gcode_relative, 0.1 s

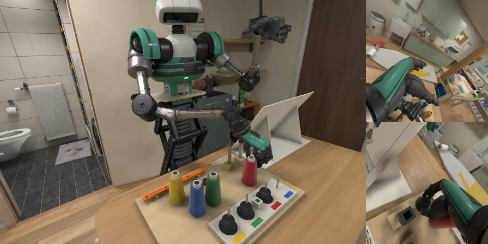R 509 9 71, -5 8 -100, 84 55 1, 28, tips 15 23 125, 24 66 126, 6 67 125, -10 41 57, -21 40 52. L 468 25 531, 16 -94 -29, -98 -18 4, 96, tips 15 12 123, 21 -106 124, 4 -106 125, -13 -107 122, -28 -104 102. Base. Camera 842 -545 464, -78 51 -36, 56 83 -5

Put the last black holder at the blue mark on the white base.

T1 G91 G1 X6.7 Y-1.5 Z12.5 A-0.5 B0.1 C-3.9 S13.4
T1 M100 (ring) -0.9 0.7 -0.4
T1 M100 (little) -0.3 0.9 -1.0
